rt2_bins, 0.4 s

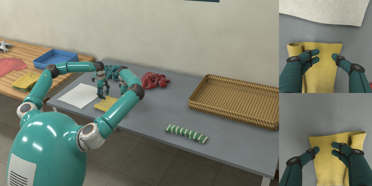R 602 -102 46, 0 1 -100, -100 0 0, 31, tips 0 -24 146, 12 23 146, -12 23 146. L 604 89 46, 0 -1 -100, 100 0 0, 31, tips 0 25 146, 12 -24 146, -12 -24 146. Base. Camera -638 -1022 1153, 69 45 -56, 49 -87 -10

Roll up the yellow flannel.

0 154 131 117 128 128 128 191 128 128 128 128 128 128 128 128 128 153 129 116 128 128 128 191 128 128 128 128 128 128 128 128 128 128 128 128
